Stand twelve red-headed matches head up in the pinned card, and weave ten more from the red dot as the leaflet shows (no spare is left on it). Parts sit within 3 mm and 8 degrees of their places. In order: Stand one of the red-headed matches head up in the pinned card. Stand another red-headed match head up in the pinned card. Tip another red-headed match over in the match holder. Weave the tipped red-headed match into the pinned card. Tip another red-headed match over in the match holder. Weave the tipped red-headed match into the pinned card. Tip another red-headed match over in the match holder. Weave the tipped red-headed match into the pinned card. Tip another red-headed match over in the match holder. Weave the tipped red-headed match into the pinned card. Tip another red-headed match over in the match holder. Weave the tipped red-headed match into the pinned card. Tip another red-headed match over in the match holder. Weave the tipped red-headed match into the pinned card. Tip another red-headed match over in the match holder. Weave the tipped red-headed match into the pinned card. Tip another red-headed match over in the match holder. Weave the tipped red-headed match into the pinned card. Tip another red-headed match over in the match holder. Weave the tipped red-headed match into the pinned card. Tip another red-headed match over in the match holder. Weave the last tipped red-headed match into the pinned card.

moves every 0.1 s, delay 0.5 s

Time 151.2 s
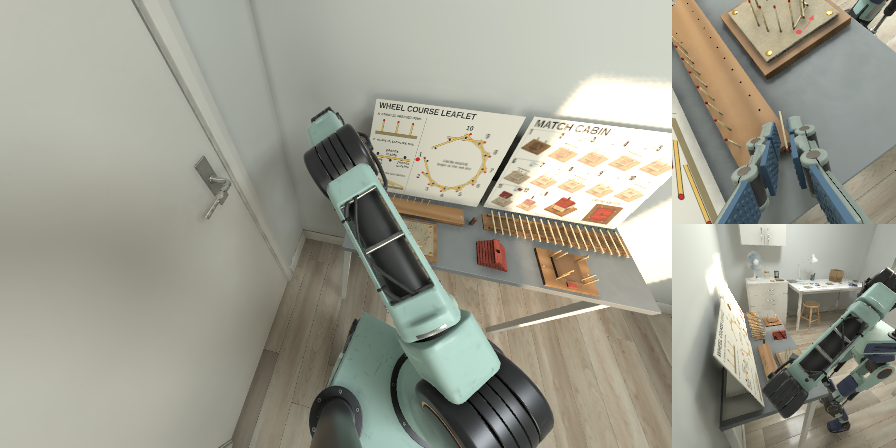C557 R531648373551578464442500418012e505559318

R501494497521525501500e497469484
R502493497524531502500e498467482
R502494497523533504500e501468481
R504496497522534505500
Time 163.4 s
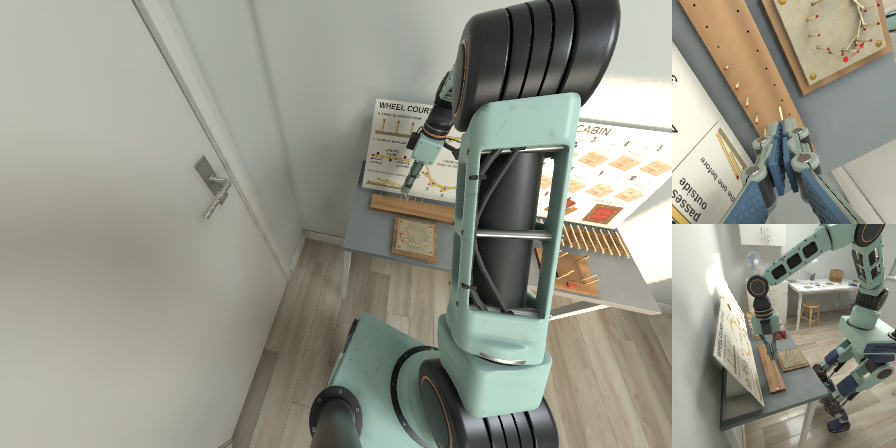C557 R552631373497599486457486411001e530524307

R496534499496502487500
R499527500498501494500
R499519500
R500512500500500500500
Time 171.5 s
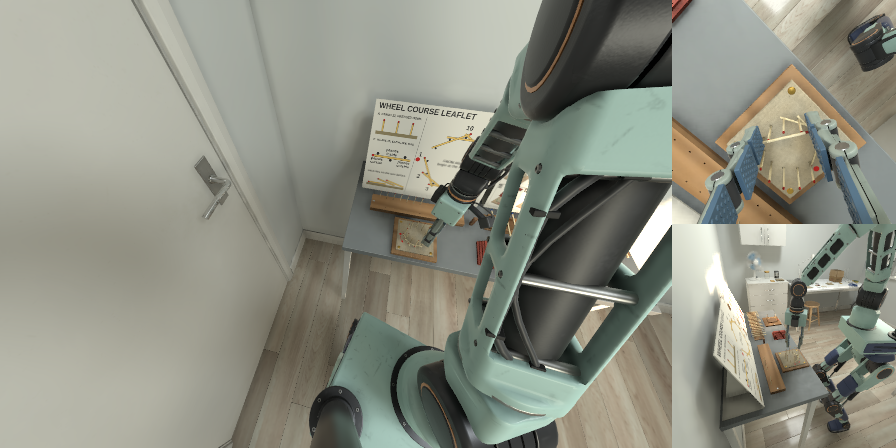C557 R573640334500600500432500427046e540505284

R500510500
R500512500
R500513500
R500512500
R500509500
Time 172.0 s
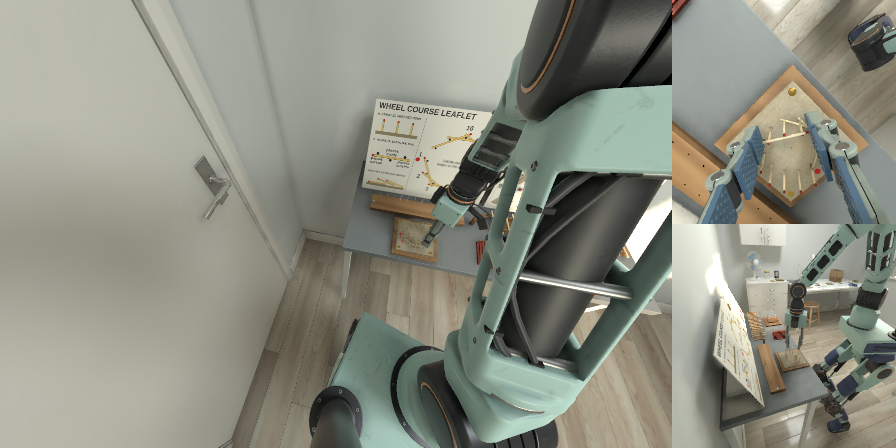C557 R573642334500600500432500427046e541506286

R500506500
R500504501
R500503501
hold
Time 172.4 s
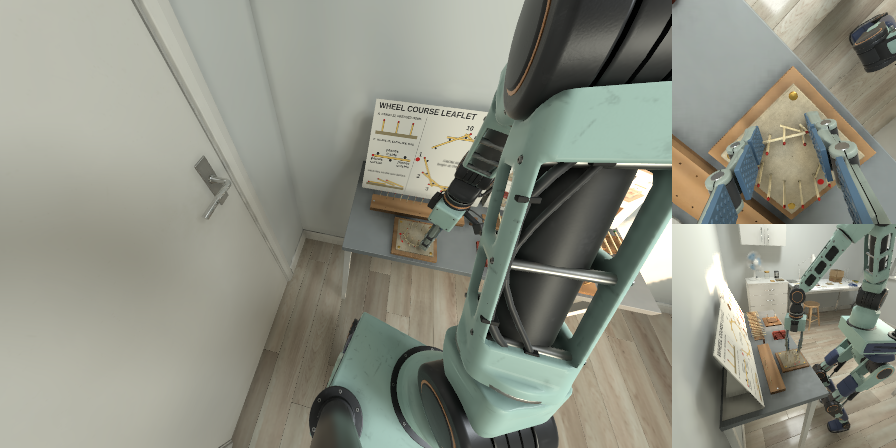C557 R573647334500600500432500427046e541508289

hold
hold
hold
R500500500500499500510
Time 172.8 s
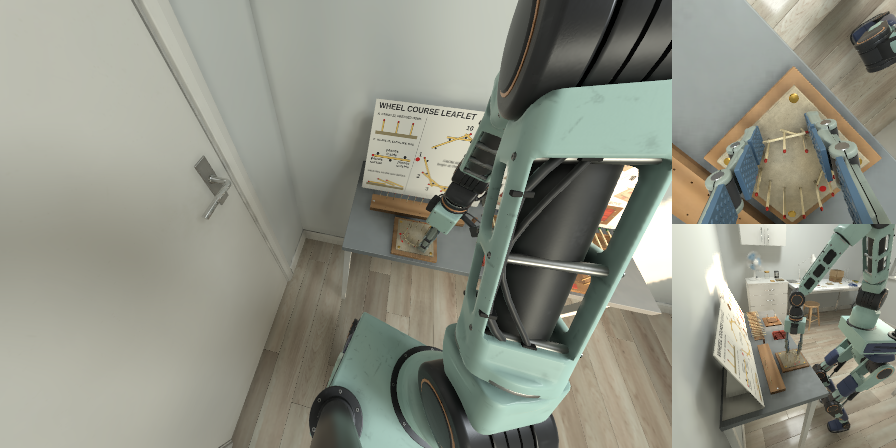C557 R573650334500600500432500427046e542509292

R500500500500499500507
hold
hold
hold
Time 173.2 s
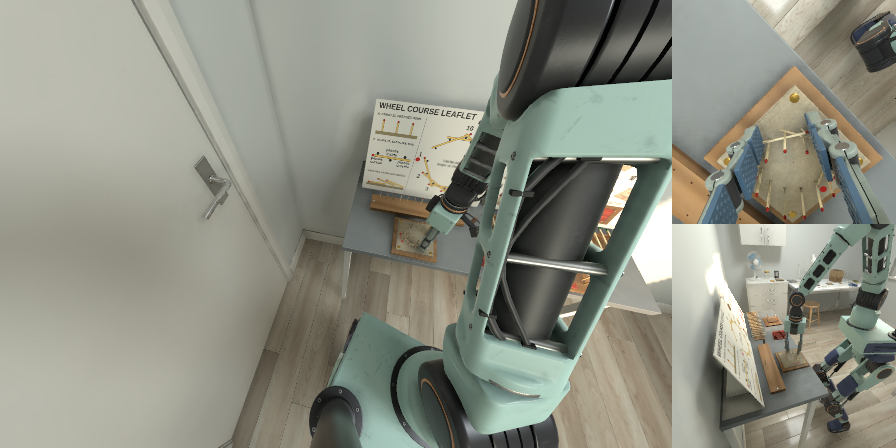C557 R573650335500600500432500427046e542510292

hold
R500497500
R500491499
R500485499
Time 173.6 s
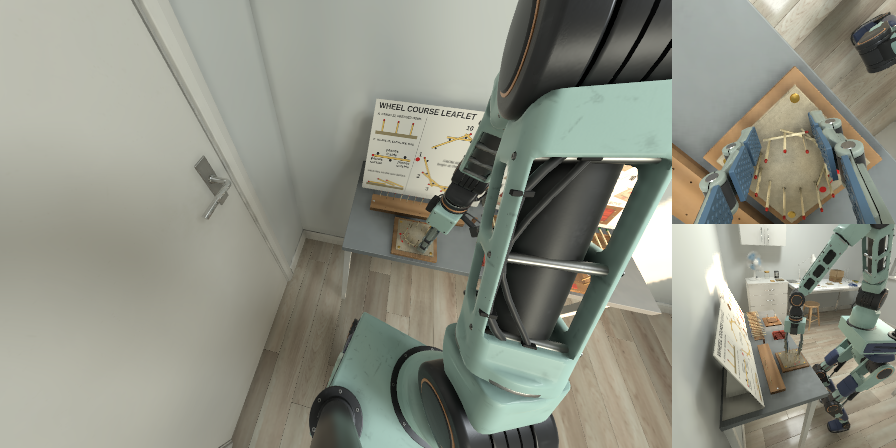C557 R573650335500600500432500426053e542510292

R500480500
R500479500
R500483500
R500489500
R500496500
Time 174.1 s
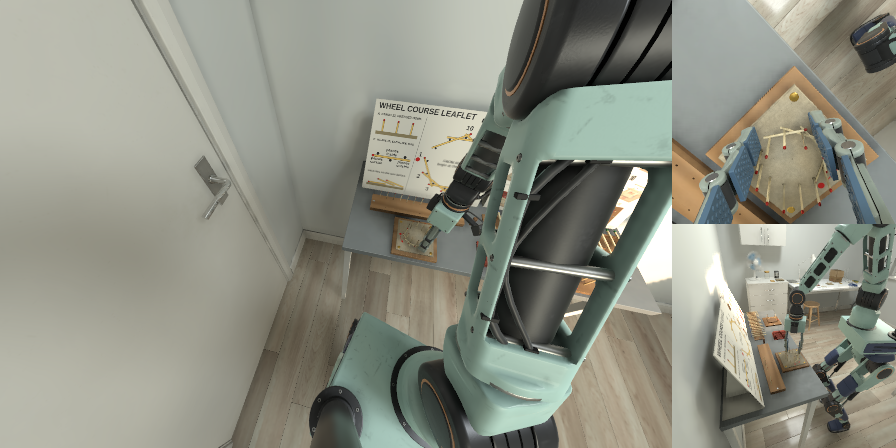C557 R573646334500600500432500426053e541508289

hold
hold
R501494504501499503460e501500499
R502488509502496506460
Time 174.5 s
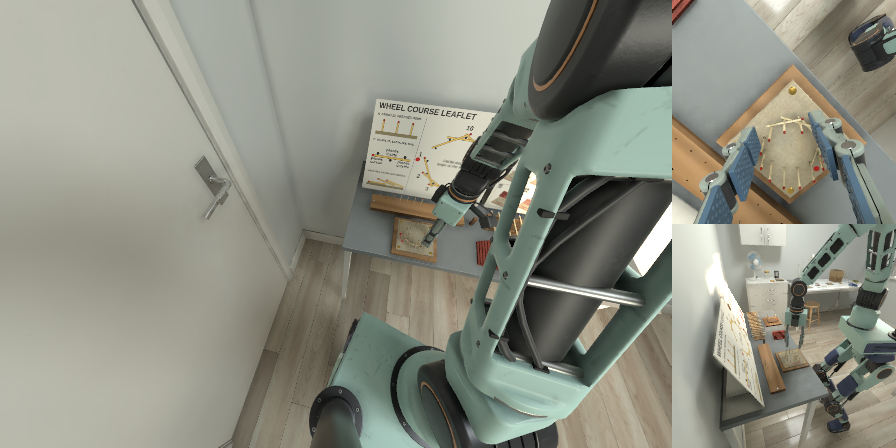C557 R573639334500600500432500426053e541505284

R506490521503492512460
R509495534505488518467
R511501543509484524500
R511504546513481527500
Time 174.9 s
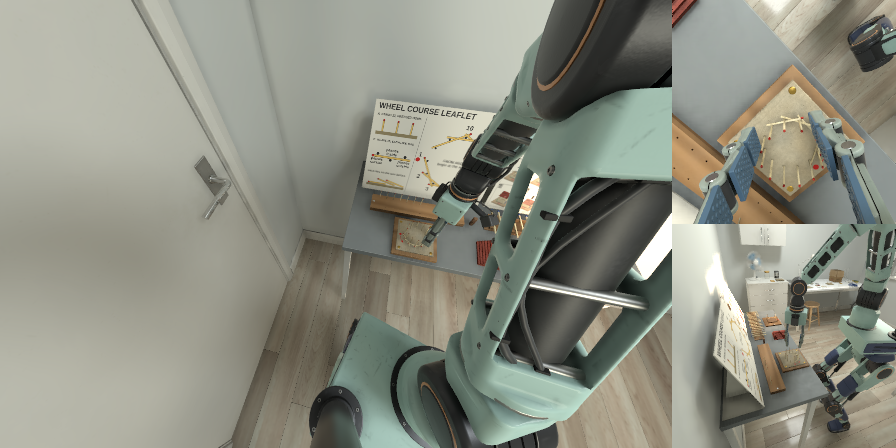C557 R573638335498600500433499426053e541504283

R511506547515482528500
R510507547516484526500e557550534
R508511541515488521500
R506515534512492516500
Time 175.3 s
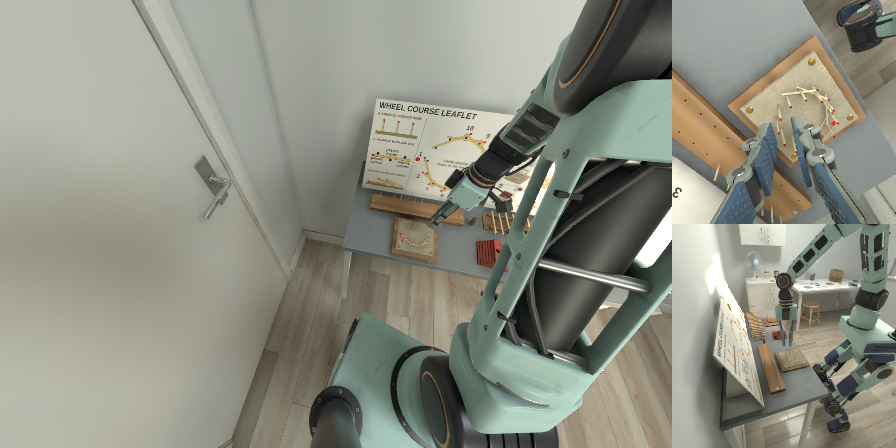C557 R576635348473596506448490415012e554510292

R503519521508496509500
R501521509504499504500
R499516503
R499511501
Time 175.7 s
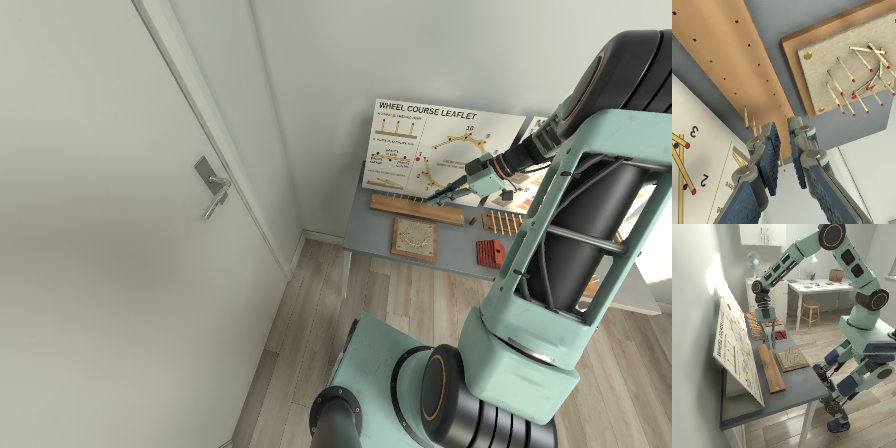C557 R580637366441580512472494404012e573525304

R500506500
R501504500
hold
hold
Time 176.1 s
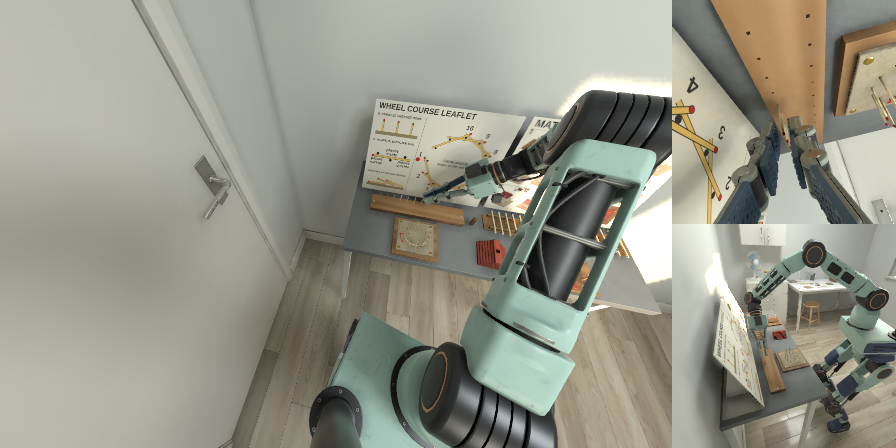C557 R581645374430570515478500402012e585542311

hold
R500500500500500500488
hold
hold
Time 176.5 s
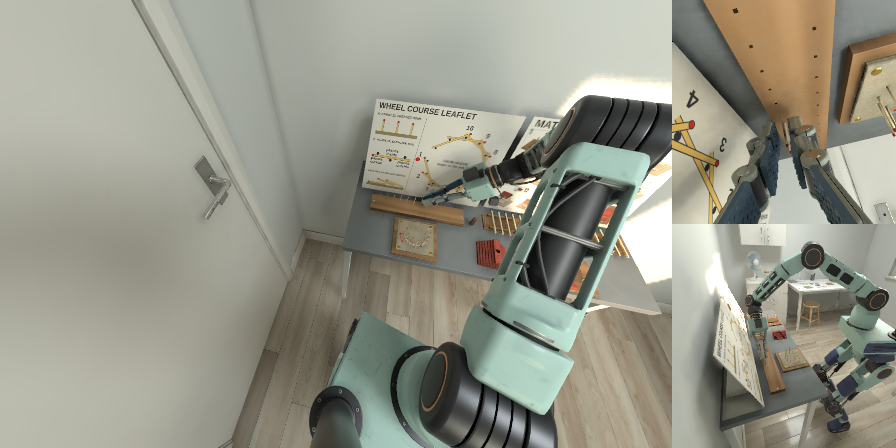C557 R581647374431570516478500403012e586542311

hold
hold
hold
hold
hold
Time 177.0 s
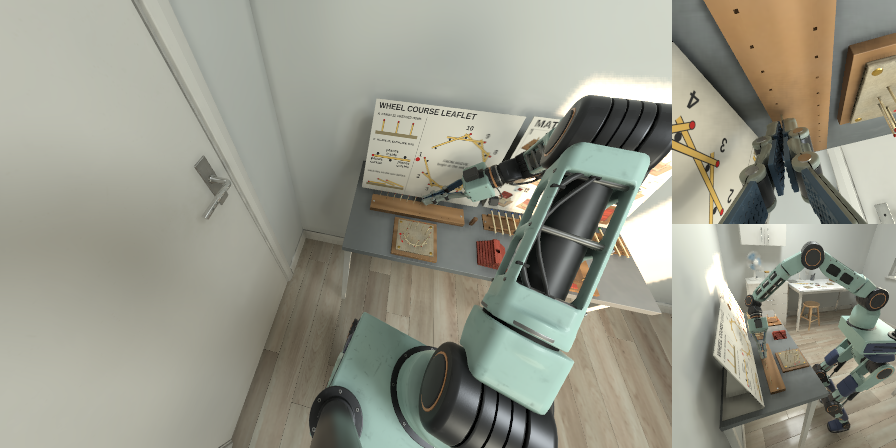C557 R581647374431570516478500403001e586542311

R500491500
R498481500499500499500
R493471499496501493500
R484468499492502487500e460464494
R469474500487503479500
R456487499484504473500
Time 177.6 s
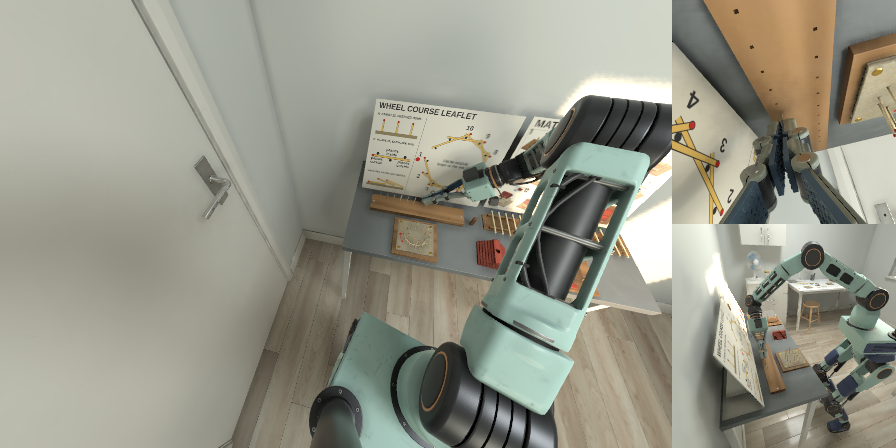C557 R581647374431570516478500403001e585542311

R451492500483505469500
R449493500482506466500
R450494501484507464500e417507502
R450497502485508464500e418523506
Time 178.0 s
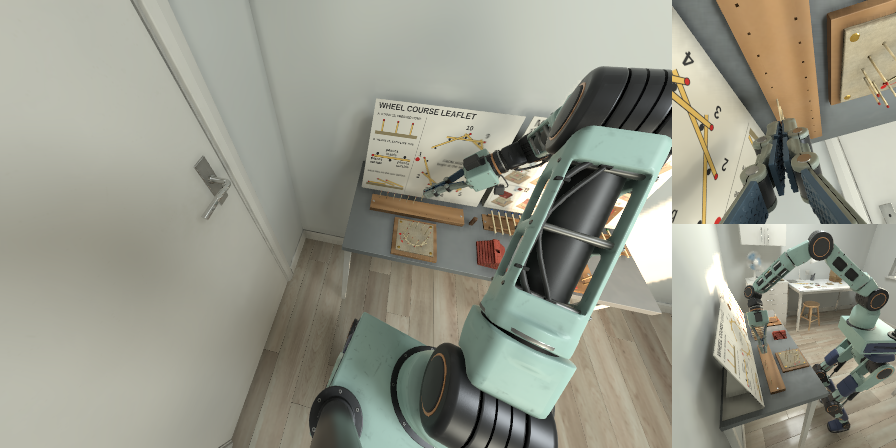C557 R578636374438578513475497403001e576531308

R451503502487507464500e424540512
R455513502488506465500e433555515
R468526501490506470500e450565519
R482536501492504475500
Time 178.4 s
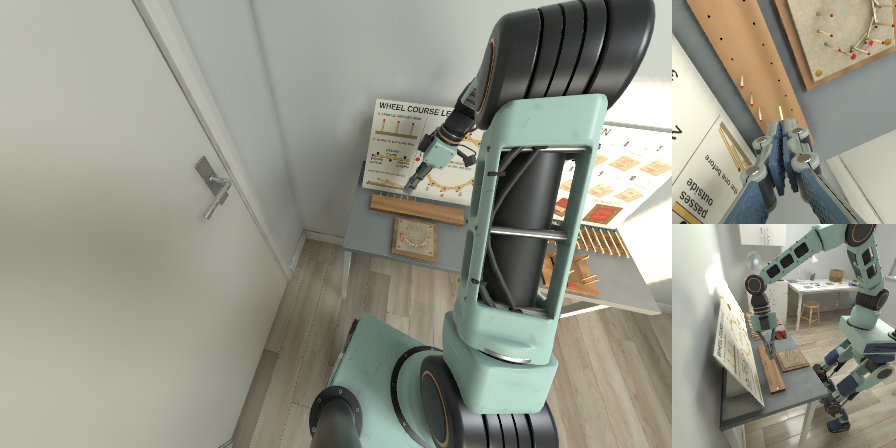C557 R555631373485598491462485409001e535522306

R492537500495503483500
R497530500498501491500
R500520499499500496500
R500514500
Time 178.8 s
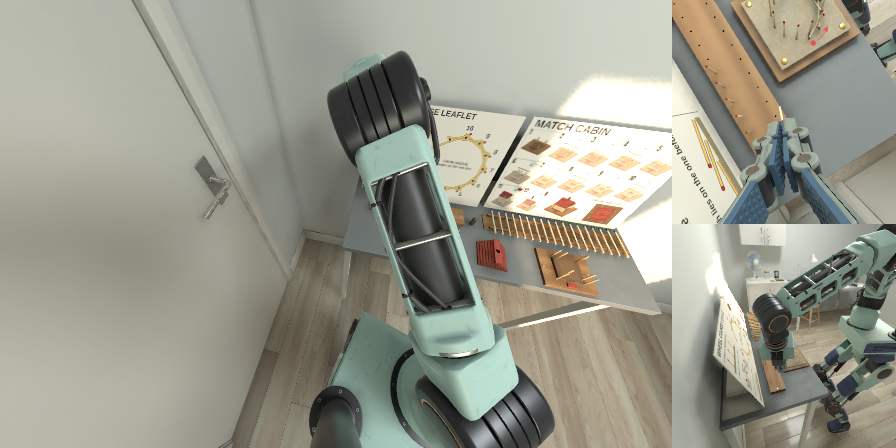C557 R535634373533590471447493416001e507544312

R500507500
R500503500
R500502500
hold
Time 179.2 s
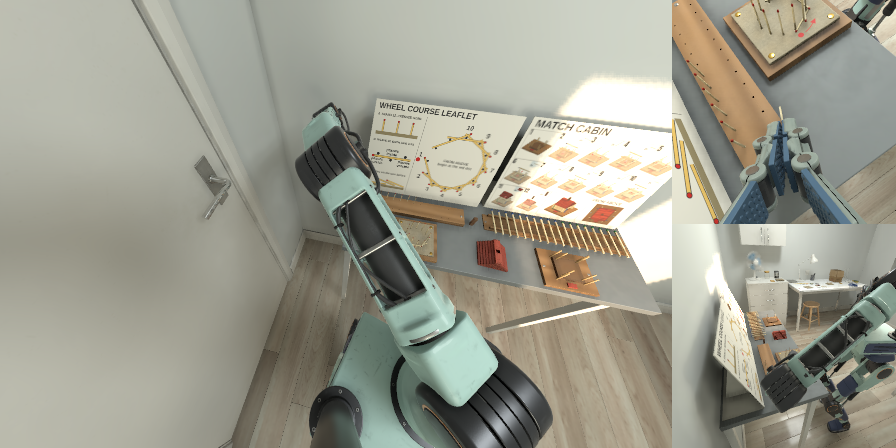C557 R532647373551578464443500418001e502560316

R500500500
hold
R500500500500500500510
R500500500500500500506
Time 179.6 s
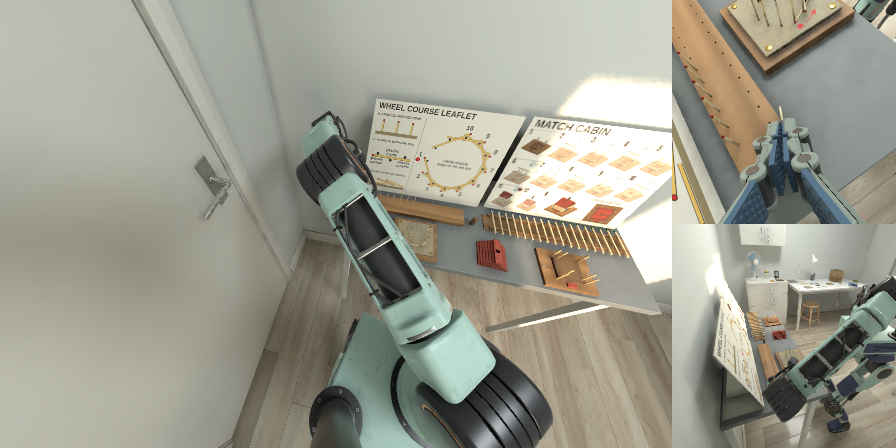C557 R532651373552578464443500418001e501563317

hold
hold
hold
hold
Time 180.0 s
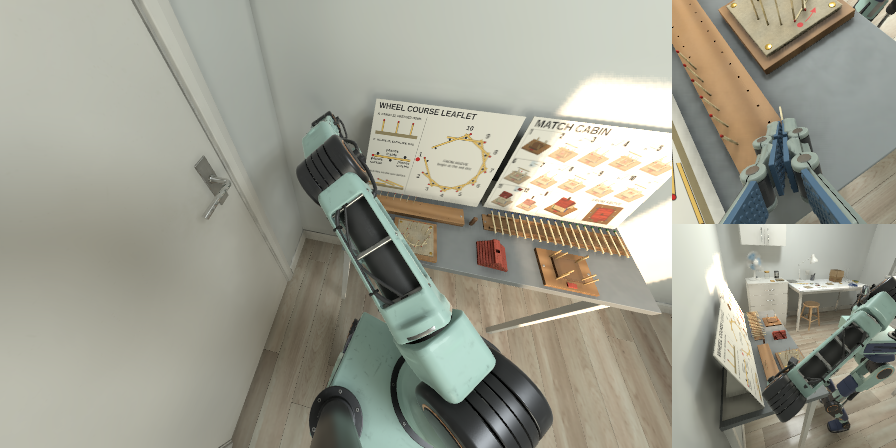C557 R532651373552578464443500418001e501563317

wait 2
R500499500
R500494499
R499489498
R499492499
hold
R500500500
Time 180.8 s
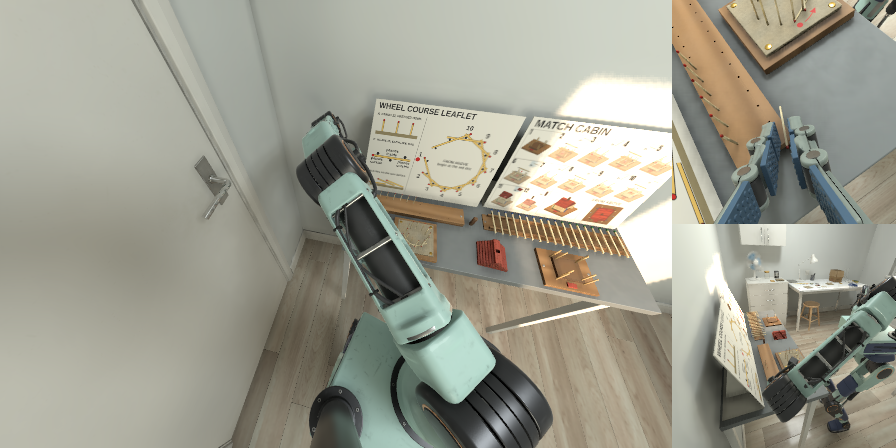C557 R531651373552578464443500418012e501563317

hold
R500499500501501500540
R500498499505505500540
R500496498510511500540
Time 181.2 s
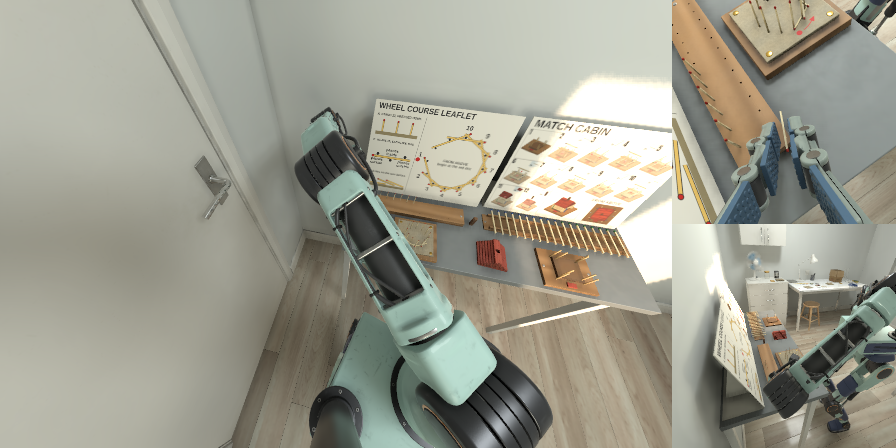C557 R531648373552578464443500418012e501561317

R500495497517519501500
R501494497521525502500
R503493497523531502500e497470483
R503495497524534503500e497471482
R503497497522534504500e501472483
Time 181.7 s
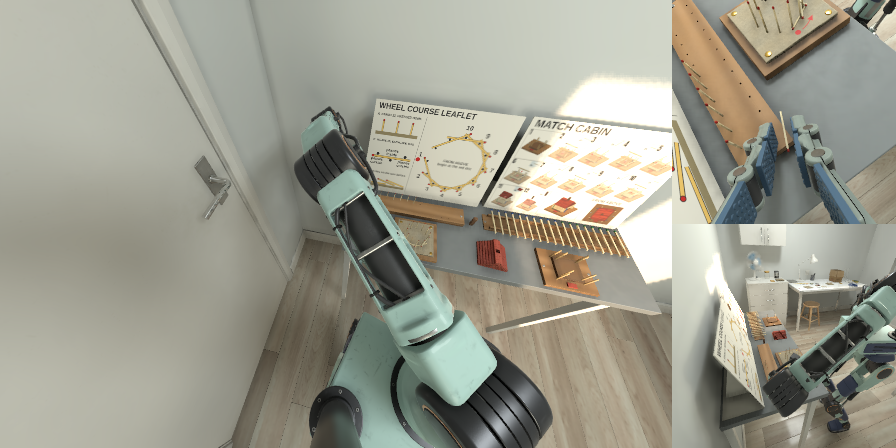C557 R531648372550580465438504422030e501557315

R504498497520535506500
R504501498518537508500
R503504498516536508500e505484491
R503505498513534509500e504488493
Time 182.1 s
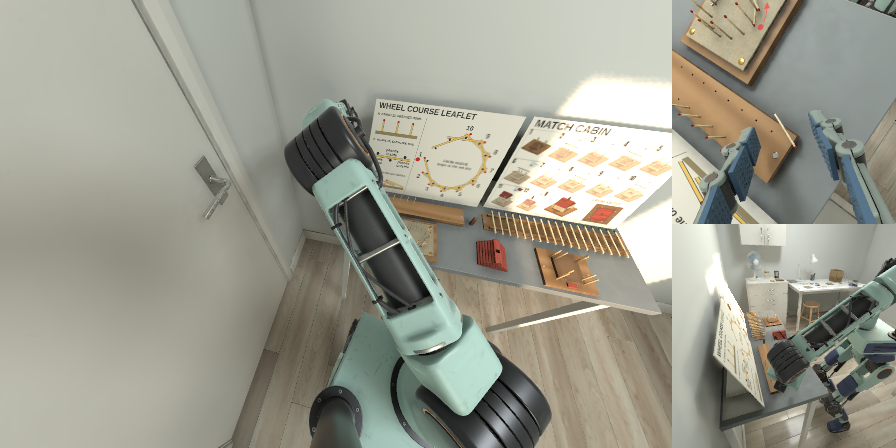C557 R532645371535590475412522458054e500544308

R501506499511531509500e507489496
R502509500507522507500e507494499
R500511499504514505500
R500511499502507502500
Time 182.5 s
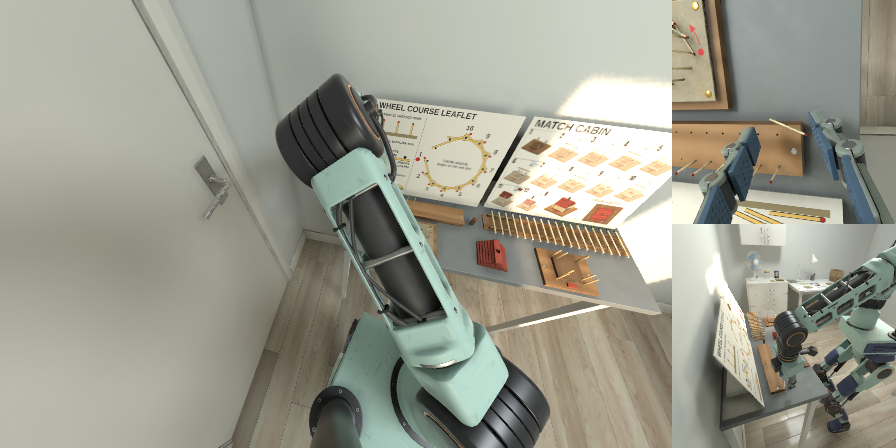C557 R534645370515598489403517517054e502534303

R500509500
R500507500500500500500
hold
R500501499
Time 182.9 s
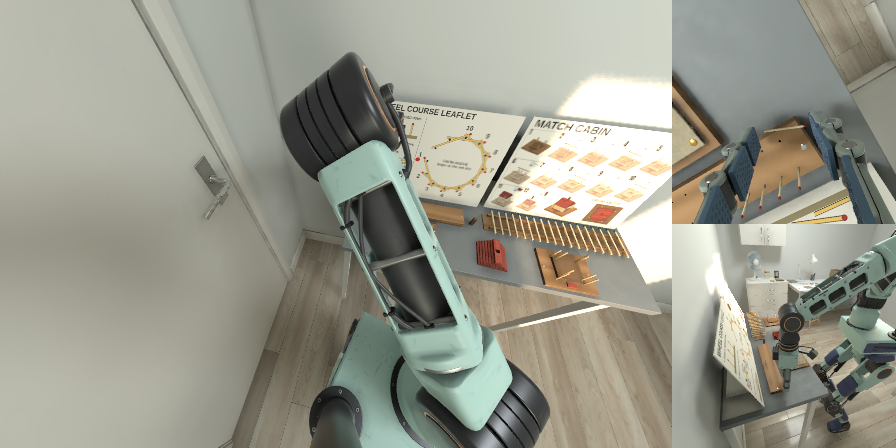C557 R534648370502600499416503554054e504531302

hold
hold
hold
R500500500500500500488
